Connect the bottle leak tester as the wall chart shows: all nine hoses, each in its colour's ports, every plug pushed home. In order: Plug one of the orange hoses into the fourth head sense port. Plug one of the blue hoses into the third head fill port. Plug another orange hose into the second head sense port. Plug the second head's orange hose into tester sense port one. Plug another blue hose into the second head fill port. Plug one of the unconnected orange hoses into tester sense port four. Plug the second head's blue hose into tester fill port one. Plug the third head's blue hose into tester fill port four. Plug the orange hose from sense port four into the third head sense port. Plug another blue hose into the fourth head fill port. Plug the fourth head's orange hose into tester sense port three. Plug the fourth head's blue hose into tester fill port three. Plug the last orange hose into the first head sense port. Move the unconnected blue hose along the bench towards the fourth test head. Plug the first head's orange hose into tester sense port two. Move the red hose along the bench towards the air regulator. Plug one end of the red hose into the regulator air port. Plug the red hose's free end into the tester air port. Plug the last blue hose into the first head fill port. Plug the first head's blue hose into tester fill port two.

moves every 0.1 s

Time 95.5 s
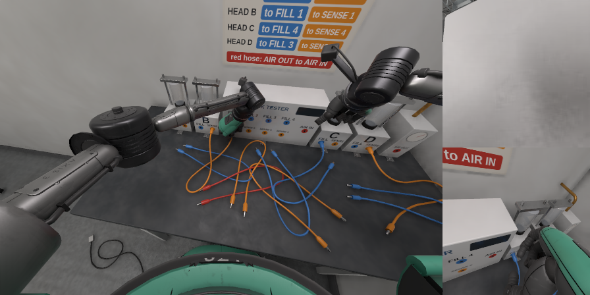C550 R579578336485597521582500557013t518527607i517567608m507543574r490540566l479540559e628531252 L515617361531593520595469500003t517466606i518442608m506455562r490456556l478458551e459555299 E500547

L497494493t500502499i500499499
L494486488t500502500i500498500
L489480484500503502500t500507500i499492499m500501503r500502502l500501502
L482476481501507504500t500505501i499492500m500501506r500501503l501502503
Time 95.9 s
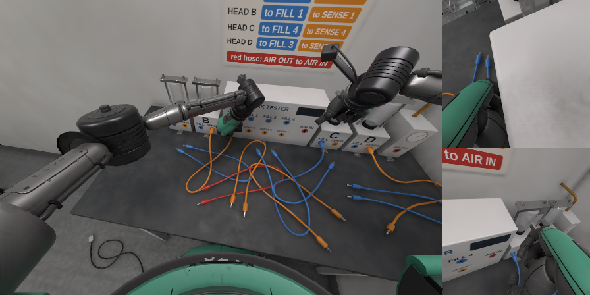C550 R579578336485597521582500557013t518527607i517567608m507543574r490540566l479540559e628531252 L513613358530593520595469500006t517469606i518440608m506455563r490457556l478458551e453554300 E500547

L474471481501513506500i499495500m500500507r500502506l501502505e464486505
L467466484502517509500m500500506r500501504l500501504e459480503
L461463490503520511500m500500505r499500504e457477500
L458461495504522511500m500500504r500500502l500500502e455475496
